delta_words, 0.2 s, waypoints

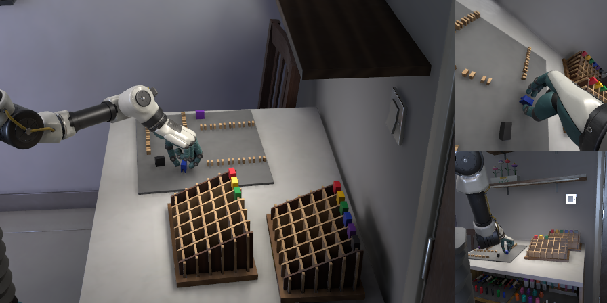R -128 1031 1607, 5 100 0, 99 -5 -10, 25, tips 15 27 124, 23 67 126, 6 66 125, -10 40 66, -22 39 59. Base. Camera 1067, -1 53 85, 100 1 0

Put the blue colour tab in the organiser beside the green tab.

R down 1 close 8t500504500i500495500m500496500r500500500l500500500 B500500500
